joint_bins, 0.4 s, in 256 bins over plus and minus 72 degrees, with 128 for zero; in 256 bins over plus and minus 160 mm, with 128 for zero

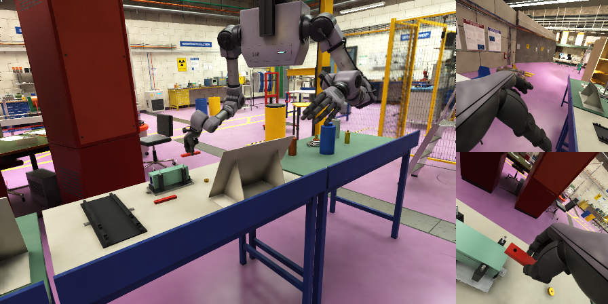R joints -25 7 104 -25 -98 121, 190 -412 162, 0 0 -100, -46 -89 0, 16, tips 14 30 124, 22 61 125, 5 61 125, -12 43 56, -28 39 52. L joints -18 30 132 29 -41 52, 459 263 428, 40 -63 -66, -92 -32 -24, 96, tips 15 12 123, 26 -105 124, 5 -106 125, -16 -106 122, -40 -102 103. Torso joints 764. Base. Camera 1327 457 569, -84 -47 -28, -48 88 -4

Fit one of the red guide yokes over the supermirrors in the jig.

128 128 128 128 128 128 3 128 128 128 128 128 128 128 128 128 128 128 128 128 128 128 128 128 128 128 128 128 255 128 128 128 128 128 128 128 128 128 128 128 128 128 128 128 128 88 77 153
